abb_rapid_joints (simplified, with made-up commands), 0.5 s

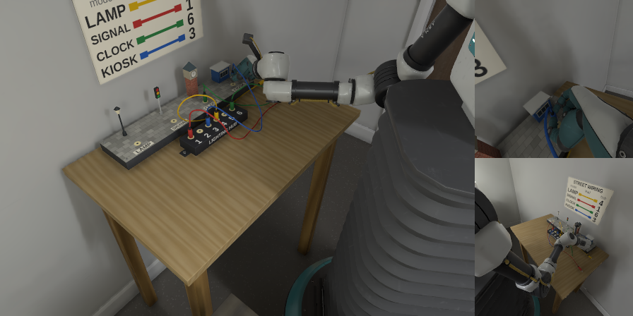R joints 7 17 79 -37 -53 134, 524 -469 56, 76 -11 -64, -14 -99 0, 1, tips 17 35 106, 19 58 108, 6 45 62, -10 44 56, -22 42 50. Torso joints 389. Base. Camera 362 514 633, 11 -72 -69, -99 -14 -1
MoveAbsJ [7.3,17.2,79.0,-37.3,-53.3,133.6], v10, fine, tool0;
g_MoveTo 1.2;
Set_thumb [17.1,35.0,106.1];
Set_index [18.7,57.7,107.8];
Set_middle [6.3,44.7,62.5];
Set_ring [-9.8,43.5,56.0];
Set_little [-22.1,42.0,50.4];
Set_torso [389.3];
Set_base [0.0,0.0,0.0];

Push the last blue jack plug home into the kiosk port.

MoveAbsJ [7.4,17.0,77.7,-38.0,-52.4,134.5], v20, fine, tool0;
g_MoveTo 0.0;
Set_thumb [18.0,42.1,102.9];
Set_index [20.4,50.7,103.6];
Set_middle [6.3,44.5,62.7];
Set_ring [-9.9,43.7,56.0];
Set_little [-21.7,41.6,50.3];
Set_base [0.0,0.1,0.0];
